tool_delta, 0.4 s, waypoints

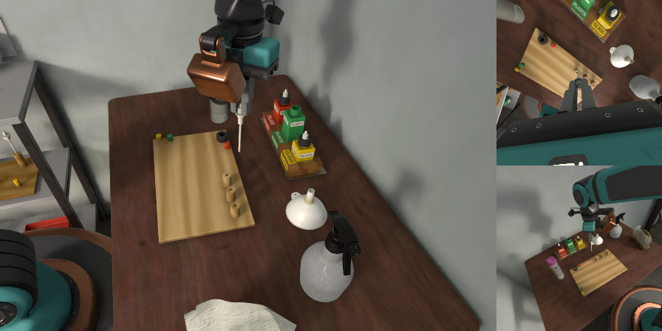R -6 334 491, 0 100 -1, 91 -1 -43, 9. Camera 522, 1 70 72, 100 -2 0

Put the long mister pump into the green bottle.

R651557454497501500491
